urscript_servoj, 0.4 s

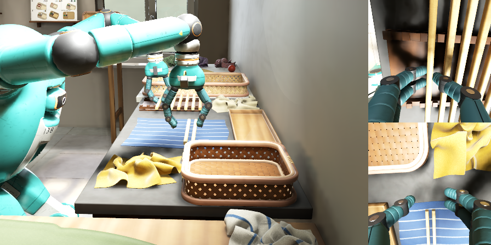R joints 121 69 -74 89 101 -96 -131, 572 -223 96, 0 0 -100, -100 1 0, 49, tips 0 -34 146, 12 33 147, -12 33 147. L joints 131 101 -101 125 -83 75 49, 446 326 30, 9 0 -100, 100 -1 9, 7, tips 0 12 145, 12 -12 147, -12 -12 146. Torso joints 328. Base. Camera 609 -1269 391, -4 96 -27, 100 4 0
servoj([2.1133, 1.2044, -1.2877, 1.5561, 1.7548, -1.6805, -2.2918]) # right
rq_move(155) # right
set_thumb([0.000, -0.034, 0.146]) # right
set_index([0.012, 0.033, 0.147]) # right
set_middle([-0.012, 0.033, 0.147]) # right
servoj([2.2934, 1.7671, -1.7619, 2.1794, -1.4523, 1.3083, 0.8545]) # left
rq_move(240) # left
set_thumb([0.000, 0.012, 0.145]) # left
set_index([0.012, -0.012, 0.147]) # left
set_middle([-0.012, -0.012, 0.146]) # left
set_torso([0.328])
set_base([0.000, 0.000, 0.0000])

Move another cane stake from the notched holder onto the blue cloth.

rq_move(154) # right
servoj([2.3131, 1.7643, -1.7385, 2.1736, -1.4256, 1.3425, 0.8549]) # left
rq_move(255) # left
set_thumb([0.000, 0.004, 0.142]) # left
set_index([0.012, -0.004, 0.144]) # left
set_middle([-0.012, -0.007, 0.144]) # left
